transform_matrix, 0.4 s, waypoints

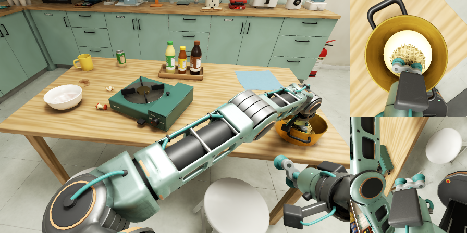R 434 101 215, 39 66 -64, 15 -73 -66, 40. L 837 196 42, 47 -3 -88, -29 -95 -13, 0. Camera 101 67 566, 46 61 -65, 79 -61 0
right matrix: 0.907 0.148 0.394 0.434 -0.166 -0.734 0.659 0.101 0.386 -0.663 -0.641 0.215; gripper: 0.040
left matrix: 0.834 -0.287 0.472 0.837 -0.312 -0.950 -0.026 0.196 0.456 -0.125 -0.881 0.042; gripper: 0.000

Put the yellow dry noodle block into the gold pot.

right matrix: 0.907 0.148 0.394 0.434 -0.166 -0.734 0.659 0.101 0.386 -0.663 -0.641 0.214
left gripper: 0.040
